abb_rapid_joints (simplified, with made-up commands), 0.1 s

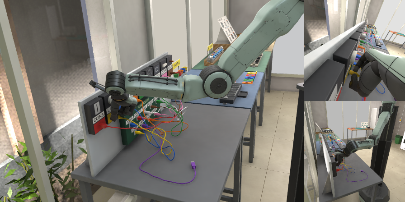R joints 15 37 64 -43 -101 120, 663 -321 1058, 27 -28 -92, -72 -70 0, 0, tips 22 42 128, 25 67 131, 8 54 75, -14 52 67. Torso joints 818. Base. Camera 825 767 1550, -26 -89 -36, -95 31 -8
MoveAbsJ [15.0,37.4,63.6,-43.4,-100.7,119.9], v10, fine, tool0;
g_MoveTo 0.0;
Set_thumb [22.3,41.9,128.3];
Set_index [24.6,66.7,131.1];
Set_middle [8.2,53.9,75.3];
Set_ring [-14.2,52.1,67.1];
Set_torso [818.0];
Set_base [0.0,0.0,0.0];

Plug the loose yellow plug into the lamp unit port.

MoveAbsJ [15.3,39.9,59.3,-43.2,-99.9,121.8], v200, fine, tool0;
Set_thumb [27.7,65.8,113.4];
Set_index [29.7,44.6,115.1];
Set_middle [8.2,53.8,75.3];
Set_ring [-14.2,52.0,67.2];
Set_base [0.1,0.0,0.0];
